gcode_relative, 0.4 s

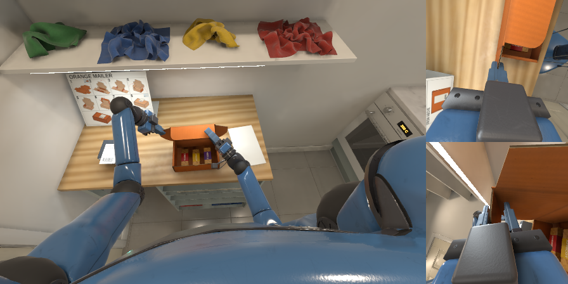R 547 -86 202, 79 53 30, 39 -5 -92, 32. L 610 126 181, 5 -43 -90, -99 12 -11, 2. Base. Camera 96 -14 854, 52 -11 -85, -21 -98 0

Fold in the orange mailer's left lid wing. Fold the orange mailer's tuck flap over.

T1 G91 G1 X-9.4 Y-49.9 Z11.4 A2.0 B17.2 C0.0 S31.5
T2 G91 G1 X0.0 Y0.0 Z0.0 A0.0 B0.0 C0.0 S0.0
